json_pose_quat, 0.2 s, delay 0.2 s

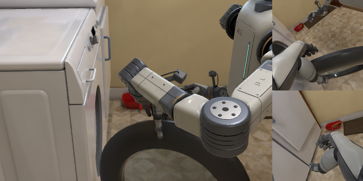R 154 -511 500, 90 -4 -43, -5 -100 0, 56, tips 15 11 124, 21 83 126, 4 82 125, -12 83 122, -27 84 109. L 324 70 702, -21 10 -97, 24 97 5, 84, tips 15 2 125, 21 -97 126, 4 -96 126, -13 -97 122, -27 -95 107. Camera 426 801 1169, -3 -90 -44, -100 4 0
{"right": {"position": [0.154, -0.511, 0.500], "rotation": [0.014, 0.844, -0.020, 0.536], "gripper": 0.056, "thumb": [0.015, 0.011, 0.124], "index": [0.021, 0.083, 0.126], "middle": [0.004, 0.082, 0.125], "ring": [-0.012, 0.083, 0.122], "little": [-0.027, 0.084, 0.109]}, "left": {"position": [0.324, 0.070, 0.702], "rotation": [0.111, -0.119, -0.986, -0.037], "gripper": 0.084, "thumb": [0.015, 0.002, 0.125], "index": [0.021, -0.097, 0.126], "middle": [0.004, -0.096, 0.126], "ring": [-0.013, -0.097, 0.122], "little": [-0.027, -0.095, 0.107]}}

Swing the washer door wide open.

{"right": {"position": [0.155, -0.510, 0.500], "index": [0.021, 0.082, 0.126], "middle": [0.004, 0.083, 0.125], "ring": [-0.013, 0.083, 0.122], "little": [-0.028, 0.085, 0.109]}, "left": {"position": [0.315, 0.074, 0.773], "gripper": 0.096, "thumb": [0.015, 0.012, 0.123], "index": [0.021, -0.106, 0.125], "middle": [0.004, -0.106, 0.126], "ring": [-0.013, -0.107, 0.122], "little": [-0.027, -0.103, 0.103]}}
